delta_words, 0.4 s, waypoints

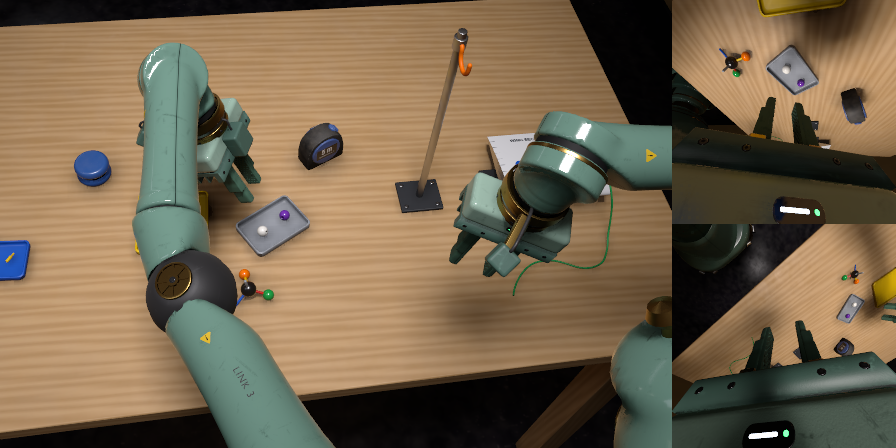R 204 714 428, -20 98 5, -94 -21 25, 32. L -77 838 612, 41 91 -9, 24 -1 97, 24. Camera 962, 5 83 55, 100 -6 0

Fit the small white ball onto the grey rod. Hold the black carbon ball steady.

R left 92 down 53 away 26 tipnear 4 cw 21 tipleft 16 L right 2 down 20 near 2 tipaway 0
